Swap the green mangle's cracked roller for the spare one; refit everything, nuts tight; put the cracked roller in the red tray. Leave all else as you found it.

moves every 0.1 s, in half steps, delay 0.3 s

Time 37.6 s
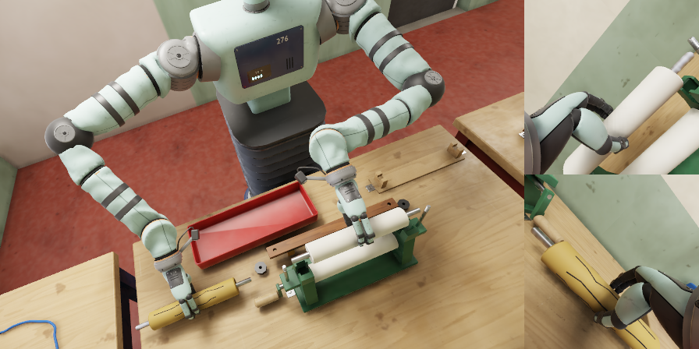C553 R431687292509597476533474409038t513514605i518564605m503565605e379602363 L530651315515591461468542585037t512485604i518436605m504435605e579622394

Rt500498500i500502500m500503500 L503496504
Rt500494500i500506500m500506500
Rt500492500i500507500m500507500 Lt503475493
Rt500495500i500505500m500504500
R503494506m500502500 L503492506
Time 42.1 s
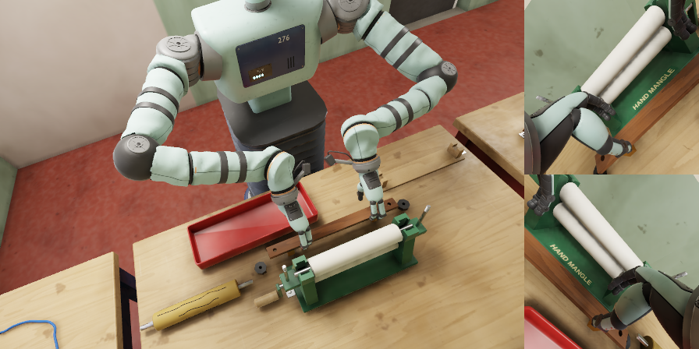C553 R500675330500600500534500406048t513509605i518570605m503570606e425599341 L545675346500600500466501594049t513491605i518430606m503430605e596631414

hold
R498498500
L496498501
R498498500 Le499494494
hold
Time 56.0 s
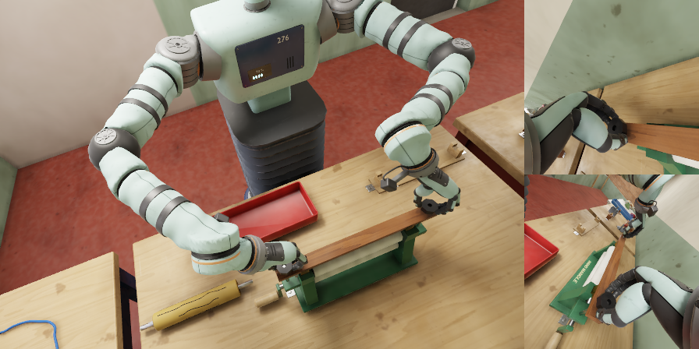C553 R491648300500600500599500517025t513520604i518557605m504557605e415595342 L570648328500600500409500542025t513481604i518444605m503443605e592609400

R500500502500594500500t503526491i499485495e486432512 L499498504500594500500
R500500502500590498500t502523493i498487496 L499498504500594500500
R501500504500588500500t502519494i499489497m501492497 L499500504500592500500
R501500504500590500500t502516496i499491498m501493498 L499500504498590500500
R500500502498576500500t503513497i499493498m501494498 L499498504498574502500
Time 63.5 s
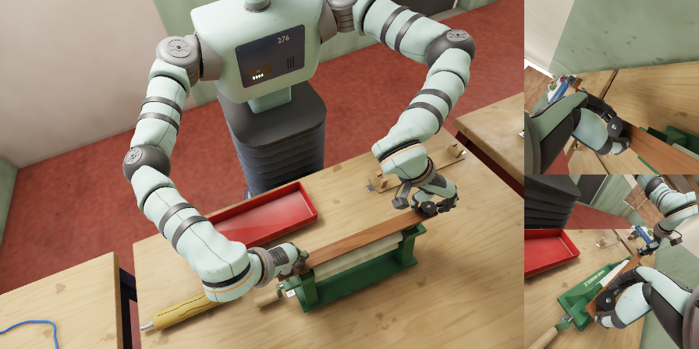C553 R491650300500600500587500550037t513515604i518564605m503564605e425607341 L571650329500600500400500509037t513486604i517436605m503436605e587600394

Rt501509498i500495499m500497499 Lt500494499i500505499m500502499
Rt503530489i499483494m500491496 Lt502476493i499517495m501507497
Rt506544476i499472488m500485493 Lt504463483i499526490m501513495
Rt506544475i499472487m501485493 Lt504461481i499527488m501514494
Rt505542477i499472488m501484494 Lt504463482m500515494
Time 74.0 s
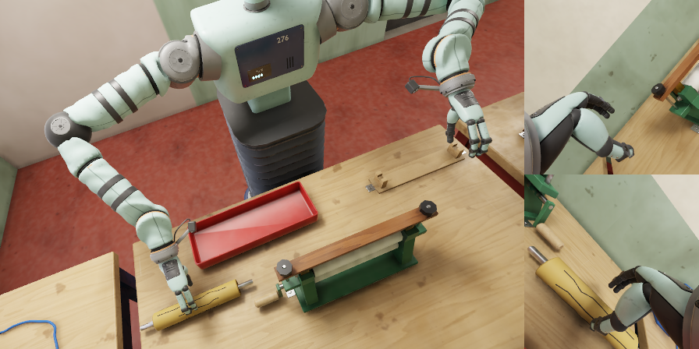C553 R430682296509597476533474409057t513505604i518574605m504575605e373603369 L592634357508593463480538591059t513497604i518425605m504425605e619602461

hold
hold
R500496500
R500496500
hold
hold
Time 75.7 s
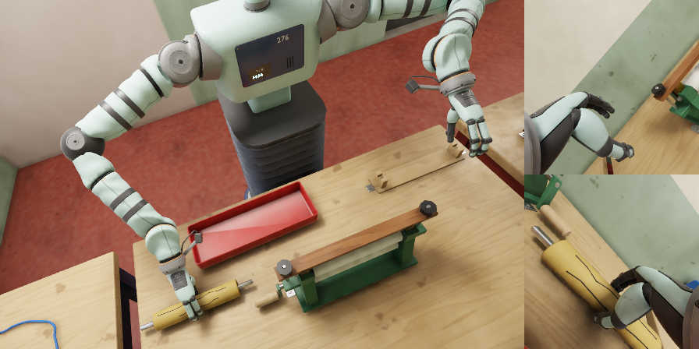C553 R431692293509597476533474409039t513514604i517565605m504566605e376612367 L592634357508593463480538591059t513497604i518425605m504425605e619602461

R500452502
R503430508
R516420530502498500500
R534428554504498501500
R547456574506500503500e497468505
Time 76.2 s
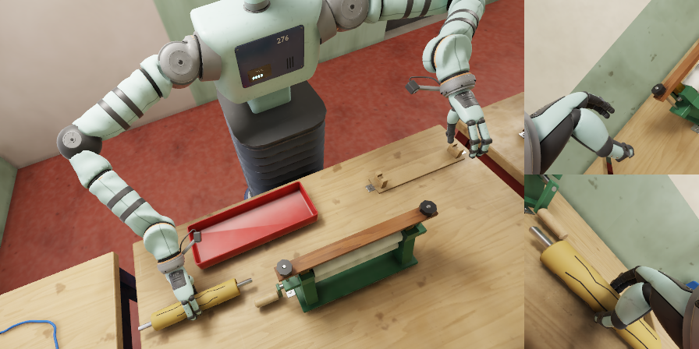C553 R431688292509597476533475409038t512514605i518564605m504565605e376609367 L592634357508593463480537591059t513497604i518425605m504425605e619602461

R556482585508500503500e502486498
R559494591510498503500
R560498593510498503500
R562500594508500503500
R562498594508500503500
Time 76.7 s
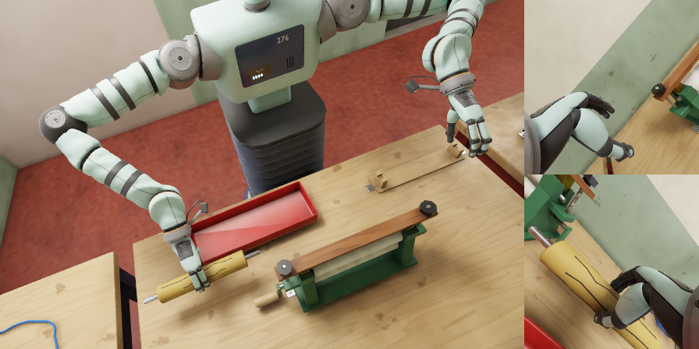C553 R440675308507598480534479408038t512514605i518564605m504565605e373598369 L592634357508593463480538591059t513497604i518425605m504425605e619602461

R560496593510498503500
R559496591510498503500e532540471
R554496583508498501500t504528492e536540471
R544496569506500501500e535542475
R524496539504500501500e524526484
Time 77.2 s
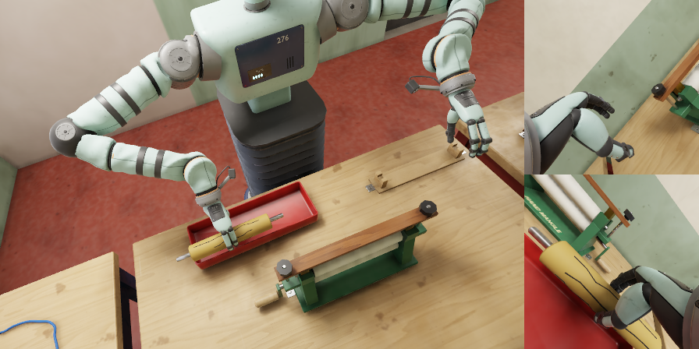C553 R456676333504599489535488407038t512514605i518564605m504565605e377605365 L592634357508593463480538591059t513497604i518425605m504425605e619602461

R506494513e509502493
hold
hold
hold
hold
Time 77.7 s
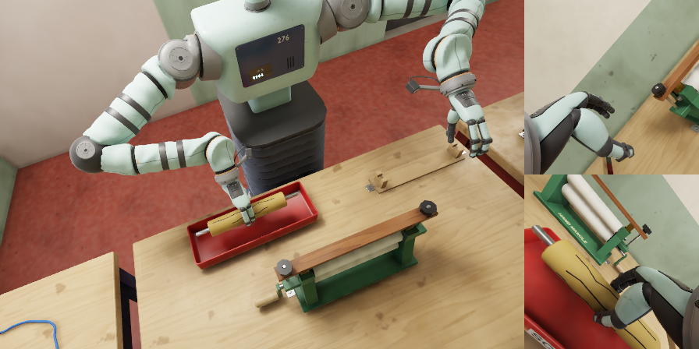C553 R465676347502600494536493407038t514514605i518564605m504565605e384614360 L592634357508593463480538591059t513497604i518425605m504425605e619602461

R500514502
R500534502
R498540502498498500500
R498544502498498502500t501521495i500487498m500494499
R500542502t500507499i500495500m500498500
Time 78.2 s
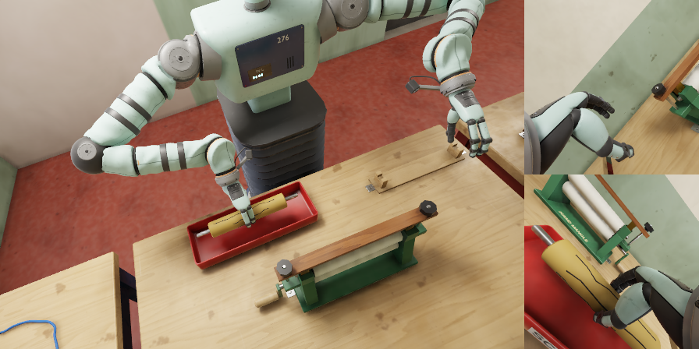C553 R465679347503600494536493407038t514514605i518564605m504565605e384614360 L592634357508593463480538591059t513497604i518425605m504425605e619602461

R500534502t500499500i500501500m500501500
R498516502t500499500
R498502502t500499500i500502500m500502500
Rt500498500i500502500m500502500
Rt500493500i500505500m500506500
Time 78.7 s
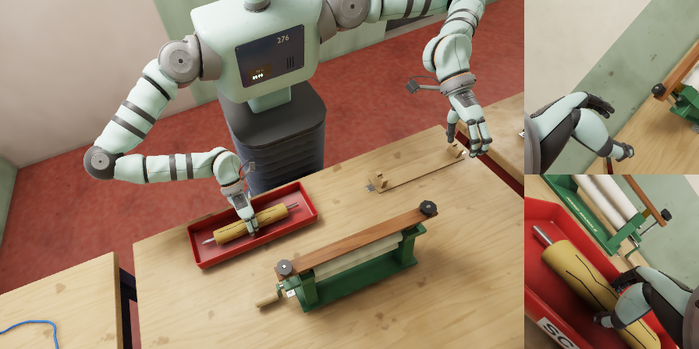C553 R465691347502600493537493407041t513512605i518565605m504566605e386623361 L592634357508593463480538591059t513497604i518425605m504425605e619602461

Rt500492500i500506500m500506500
Rt499493499m500504500
Rt499498500
R498482502t500501500
R498458502t500502500e497472492
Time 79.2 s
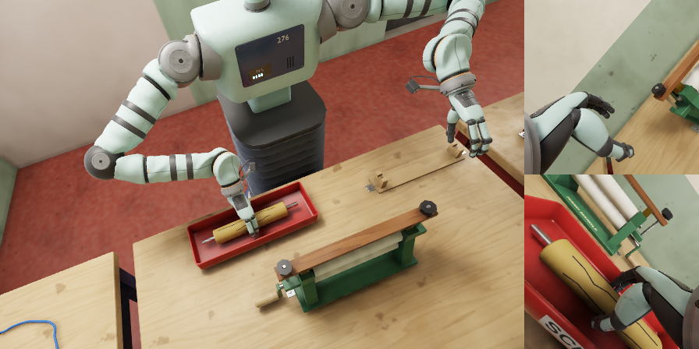C553 R465691347502600493537493407054t513505605i518571605m504572605e386623362 L592634357508593463480538591059t513497604i518425605m504425605e619602461

R497438492e493456491
R491424477498500498500e485438494
R482424456494500497500i500501500m500501500
R473436437494502497500t500499500 L498496502
R470444428494502497500i500502500m500502500
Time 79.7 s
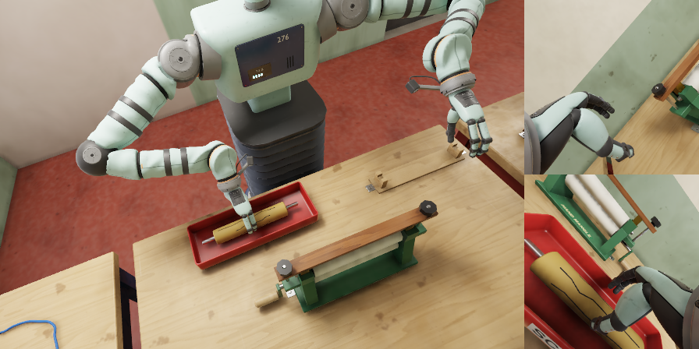C553 R464681346502600493537493407054t513506604i518573605m504572605e385618361 L592634357508593463480538591059t513497604i518425605m504425605e619602461

R469446426492502497500
R469446426492502497500t500498500m500502500
R469446424492502497500
R472452429492502497500i500501500
R476460443492500497500
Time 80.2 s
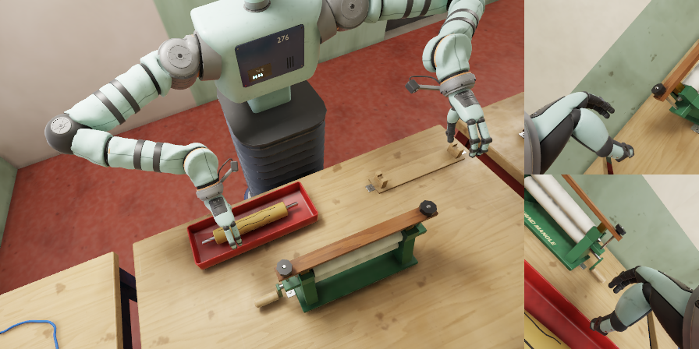C553 R457665327505599486535486407057t513505604i518574605m504574605e378600364 L592634357508593463480538591059t513497604i518425605m504425605e619602461

R485470462494500497500
R492484485
hold
hold
hold
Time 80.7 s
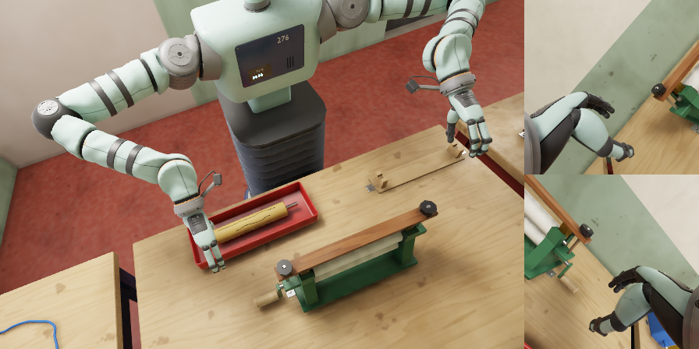C553 R452655311507598481534479408059t513503604i518575605m504575605e375592367 L592634357508593463480538591059t513497604i518425605m504425605e619602461

hold
hold
R501500504
hold
hold
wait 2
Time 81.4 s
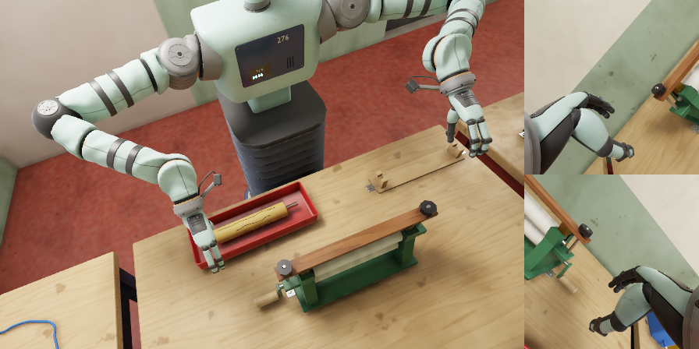C553 R452655311507598480534479408059t513503604i518575605m504575605e375592367 L592634357508593463480538591059t513497604i518425605m504425605e619602461

hold
hold
hold
hold
hold
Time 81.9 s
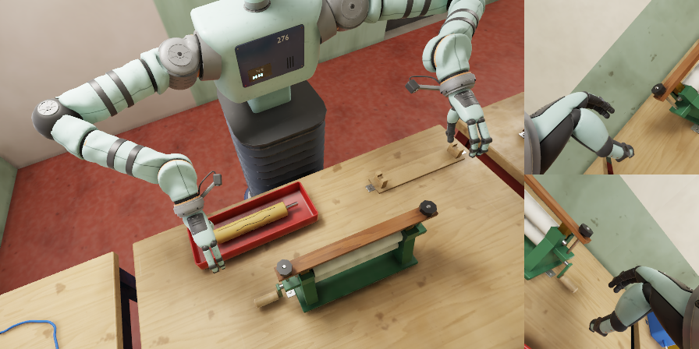C553 R452655311507598480534479408059t513503604i518575605m504575605e375592367 L592634357508593463480538591059t513497604i518425605m504425605e619602461

hold
hold
hold
hold
hold
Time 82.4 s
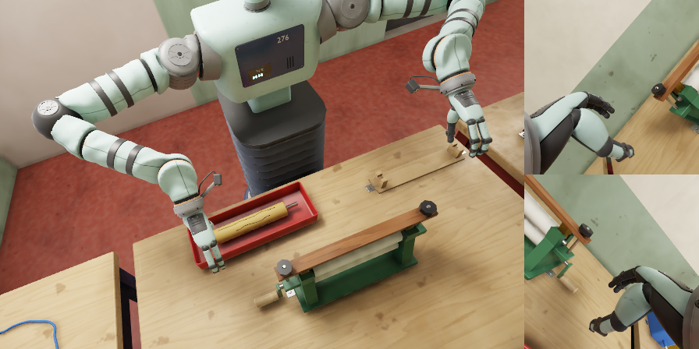C553 R452655311507598480534479408059t513503604i518575605m504575605e375592367 L592634357508593463480538591059t513497604i518425605m504425605e619602461

done
